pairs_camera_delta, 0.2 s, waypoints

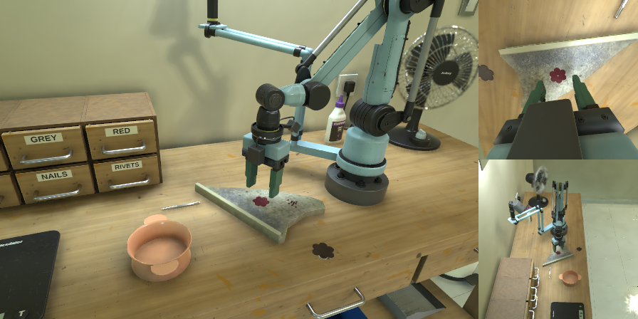R 55 63 721, -4 88 47, -78 -32 54, 55. Camera 456, 4 -88 -47

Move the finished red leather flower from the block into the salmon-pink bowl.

position x=+0 y=+5 z=+3 rotation rx=-0.1 ry=+0.1 rz=+0.1
